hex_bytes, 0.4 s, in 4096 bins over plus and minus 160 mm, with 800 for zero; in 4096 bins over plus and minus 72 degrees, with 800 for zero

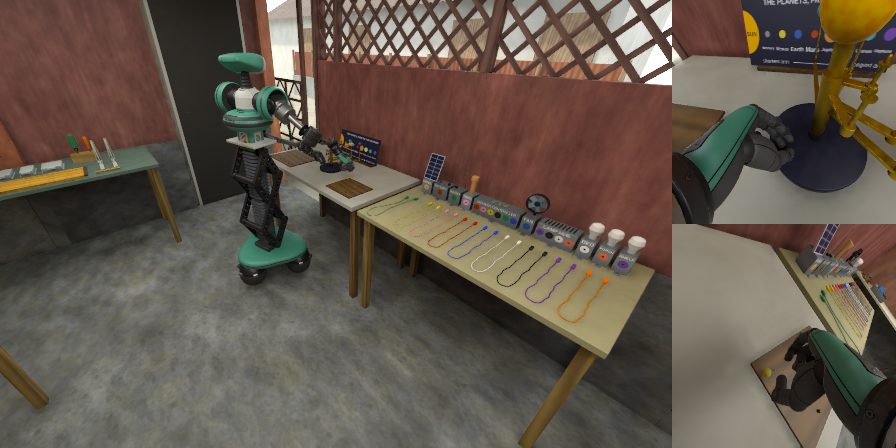R 67 795 1978, -2 100 -2, 91 1 -41, 13, tips 17 27 106, 17 67 108, 6 43 74, -10 40 66, -21 39 59. L -107 818 2218, 50 84 -20, -38 0 -93, 6, tips 15 -36 124, 24 -57 125, 6 -57 125, -10 -41 66, -22 -39 60. Base. Camera 1659, -1 53 85, 100 1 0

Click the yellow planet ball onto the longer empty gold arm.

7F7816902800800800DB9800800800800800800800800800800800800800800800800800800800800800E2C800800800800800800800800800800800800800800800800800800
